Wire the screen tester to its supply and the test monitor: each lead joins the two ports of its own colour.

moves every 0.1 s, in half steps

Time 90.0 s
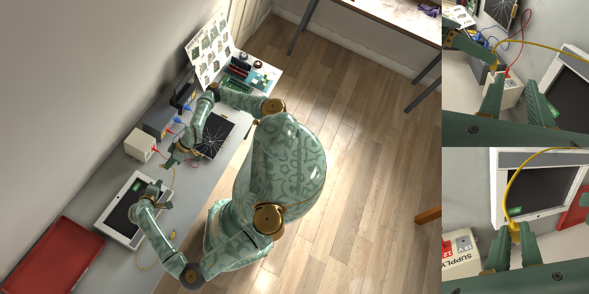C559 R491833416454585474488465407014e539798498 L486829389526560575480580443027e521793294

R520506595551500495500 L537542453473552514503
R519504584547500496500 L536542451474552516500
R514500563535500496500 L535540449474554517500
R508500535520500497500 L533540450475554519500
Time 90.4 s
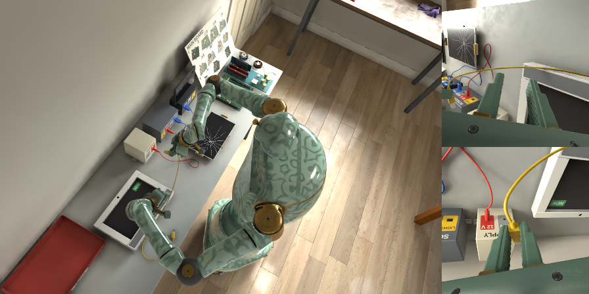C559 R494834433456590502488496401014e539789501 L493838378542576549449565443030e519790297

R505500513508500499500 L530540451478552522503
L530540451481554524500
L528538452484552527500
L526538453487552528500
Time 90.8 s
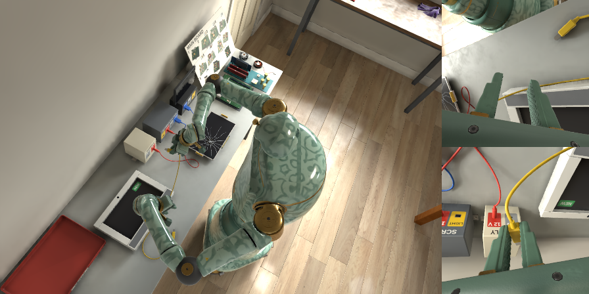C559 R495834435457590505488500401014e539788502 L499846368541589521420546461033e519790297

L526538453488552527504
L525538455491552529500
L520538459495550529500
L515540465498550530500
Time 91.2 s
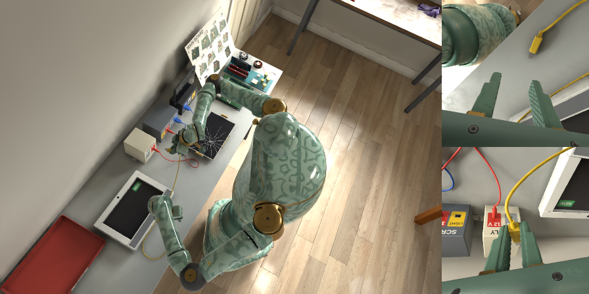C559 R495834435457590505488500401014e539788502 L504855358525597503403525493037e523793292

L507546472500550530500
L498550482504550528500e525526481
L492544490504542524500e523524486
L494532494504528518500
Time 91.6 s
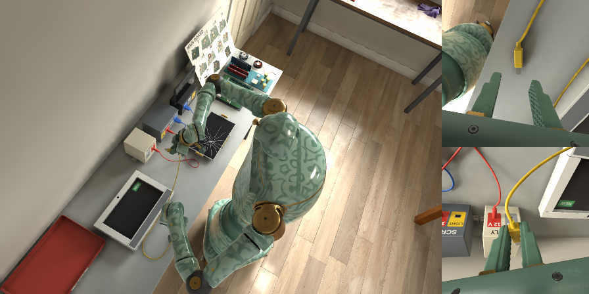C559 R495834435457590505488500401014e539788502 L504865354504600499404504529037e528799288

L497518499503516509500
L500506500
hold
hold
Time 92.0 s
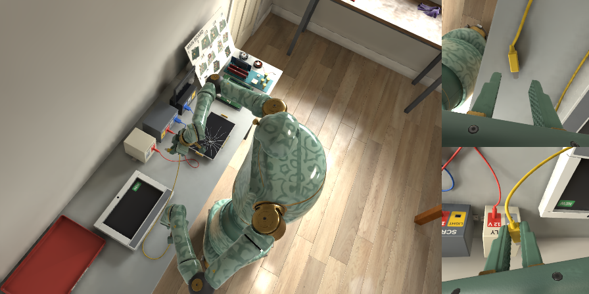C559 R495834435457590505488500401014e539788502 L504867354500600500407500536037e530800287

hold
L500504500500492500497
L500510500500482500490
L501518502500468500500
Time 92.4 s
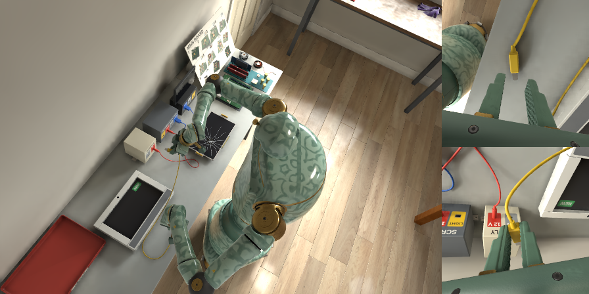C559 R495834435457590505488500401014e539788502 L503869354500600500404500527027e530801287

L501524502498458501496
L502532499498462501500
L502534499500472500500
L500530500500486500500
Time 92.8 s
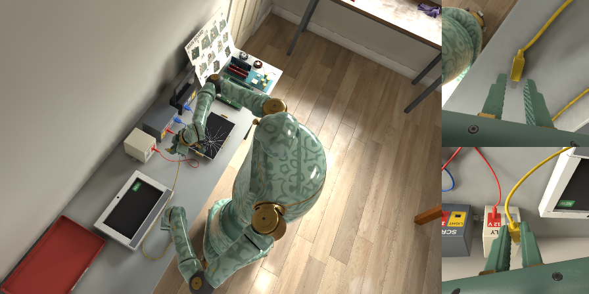C559 R495834435457590505488500401014e539788502 L503876354500600500400500502023e531804289

L500526500500496500492
L500516500
L503506501501500502484
hold
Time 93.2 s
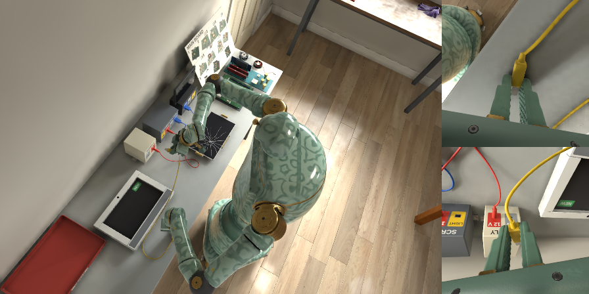C559 R495834435457590505488500401014e539788502 L503879354499600500400499501012e531806289

hold
hold
R503504516500504500500 L500488500
R504510537500508500500 L502474499501498497500
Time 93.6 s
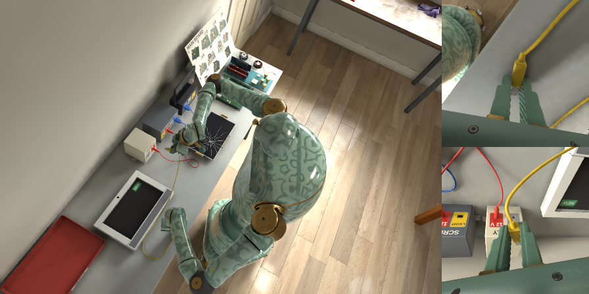C559 R495835437457590506486500401014e539789502 L503877354500600500400500501012e531805289

R508520565500512500500 L503456501500492494500
R511526587500516500500 L506442504500482487500
R512534602502520499500 L508436506501472478500
R513538604502522499500 L509438507505462473500
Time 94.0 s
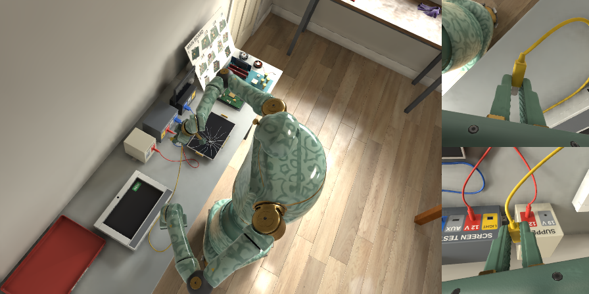C559 R497841456458590511474500404014e550790513 L505865355511599502402511485012e529799288

R513550597500522500500 L510438509508458470500
R512562589500522500500 L510438511510456467500
R511570579503520501500 L511438513510456469500
R509570567501518502500 L508438516513454470500
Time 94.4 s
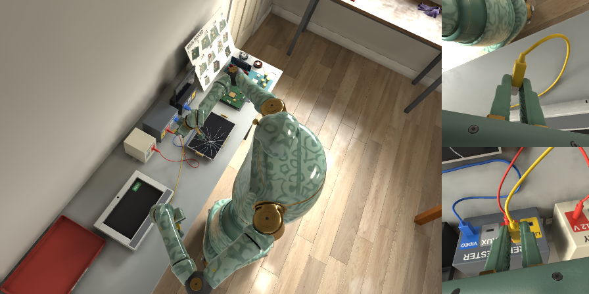C559 R499855474460590518459500409014e563794521 L507852357530594516417534456012e527793287

R508552548500512500500 L503442520517454471500
R506532530500508500500 L499446526520456474500
R503514514 L487458536521456476500
L478468546524456477500
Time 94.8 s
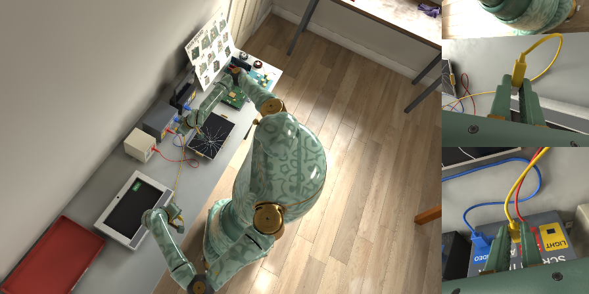C559 R500861480461590520454500411014e567796523 L505841364538583541444556439012e528790284

L470472553527454480500
L469474556528454482500
L467474558529456486500
L467474556530456488500
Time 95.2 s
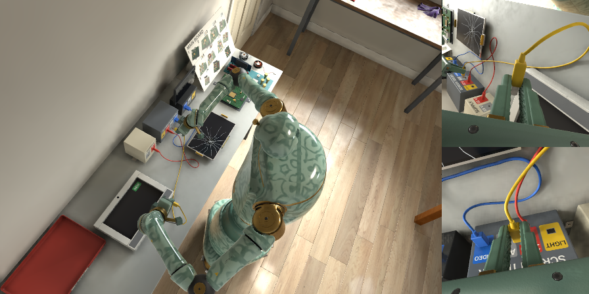C559 R500861480461590520454500411014e567796523 L498836376530567568474574439012e529793284

L466476554528456490500
L468478547528460495500
L475482536522470496500
L485488522515480499500
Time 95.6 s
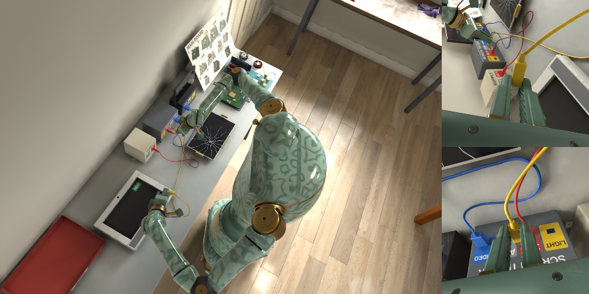C559 R500861480461590520454500411014e567796523 L492831385513552584493585449012e532798284

L494494513508490499500
hold
hold
hold
R495500493
